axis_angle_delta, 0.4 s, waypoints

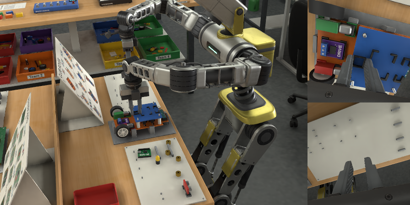R 378 -342 151, 0 0 -100, -19 -98 0, 23. L 445 -16 82, 0 0 -100, -100 10 0, 21. Base. Camera 769 1293 948, -25 -81 -53, -95 32 -5

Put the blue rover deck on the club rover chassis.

right position: 0.0 0.0 0.0
left position: 0.0 0.0 -0.1; gripper: 3.6
base: 0.0 0.0 0.0
